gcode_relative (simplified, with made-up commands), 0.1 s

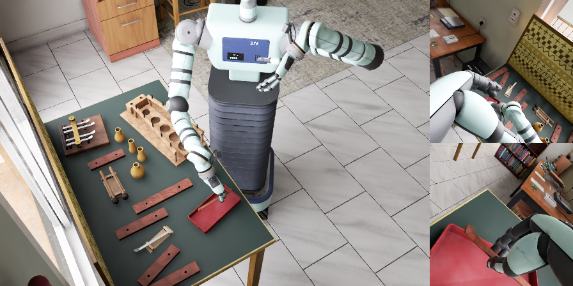R 583 -48 73, -6 10 -99, 80 60 2, 6, tips 12 30 105, 17 48 106, 3 49 106. L 424 63 585, -16 -86 -49, -91 -7 40, 81, tips 13 10 103, 18 -89 104, 3 -89 105. Base. Camera 1478 48 1535, -62 -8 -78, -11 99 -1

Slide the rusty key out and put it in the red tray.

T1 G91 G1 X1.0 Y0.7 Z-9.3 A0.6 B-0.7 C-0.5 S0.0
